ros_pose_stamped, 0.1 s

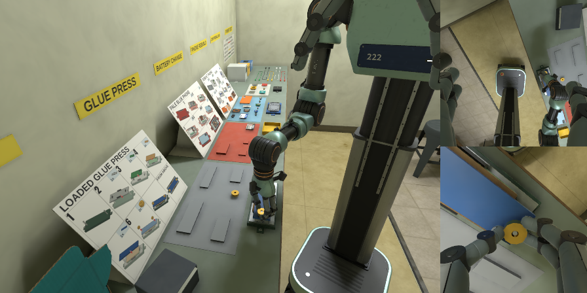R 431 -240 62, -1 0 -100, 42 91 0, 20, tips 0 -19 145, 12 17 147, -12 19 147. L 623 -15 591, 0 0 -100, 0 -100 0, 126, tips 0 75 145, 12 -74 147, -12 -74 147. Base. Camera 953 44 663, -65 -56 -51, -63 78 -5
right_pose: {position: {x: 0.4312, y: -0.2403, z: 0.0623}, orientation: {x: -0.212, y: -0.977, z: 0.001, w: 0.002}}
right_gripper: {position: 0.0199}
right_thumb: {thumb_x: 0.0000, thumb_y: -0.0190, thumb_z: 0.1453}
right_index: {index_x: 0.0115, index_y: 0.0171, index_z: 0.1465}
right_middle: {middle_x: -0.0115, middle_y: 0.0188, middle_z: 0.1468}
left_pose: {position: {x: 0.6226, y: -0.0149, z: 0.5906}, orientation: {x: -1.000, y: 0.000, z: 0.000, w: 0.001}}
left_gripper: {position: 0.1261}
left_thumb: {thumb_x: 0.0000, thumb_y: 0.0752, thumb_z: 0.1454}
left_index: {index_x: 0.0115, index_y: -0.0741, index_z: 0.1465}
left_middle: {middle_x: -0.0115, middle_y: -0.0741, middle_z: 0.1465}
base: {forward: 0.0000, left: 0.0000, turn_left: 0.000}

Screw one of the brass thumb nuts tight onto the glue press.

right_pose: {position: {x: 0.4313, y: -0.2408, z: 0.0632}, orientation: {x: -0.450, y: -0.893, z: -0.001, w: -0.001}}
right_gripper: {position: 0.0050}
right_thumb: {thumb_x: 0.0000, thumb_y: -0.0035, thumb_z: 0.1395}
right_index: {index_x: 0.0115, index_y: 0.0059, index_z: 0.1427}
right_middle: {middle_x: -0.0115, middle_y: 0.0058, middle_z: 0.1426}
left_pose: {position: {x: 0.6227, y: -0.0147, z: 0.5906}, orientation: {x: -1.000, y: 0.000, z: 0.001, w: 0.001}}
base: {forward: -0.0002, left: 0.0000, turn_left: 0.000}
